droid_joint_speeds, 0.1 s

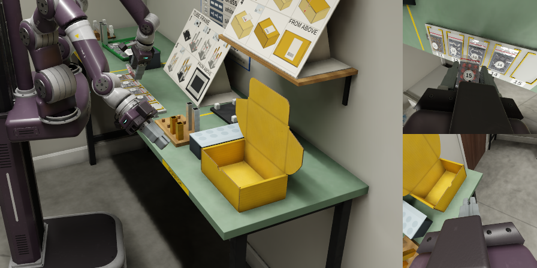R joints 53 -19 52 109 -37 -18 28, 355 -507 965, 62 -51 -60, -64 -77 0, 4. L joints -15 22 -2 124 -17 55 40, 332 174 907, -24 31 -92, 18 -92 -36, 51. Torso joints 606. Base. Camera 225 -1723 1658, 17 86 -48, 98 -19 0

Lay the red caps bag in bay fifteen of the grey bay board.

[-0.01, 0.00, 0.01, -0.01, 0.01, 0.01, -0.01, 0.93, -1.03, -0.14, 0.20, 0.23, -1.12, -0.34, 1.75, 0.46, 0.000, 0.000, 0.000, 0.00]
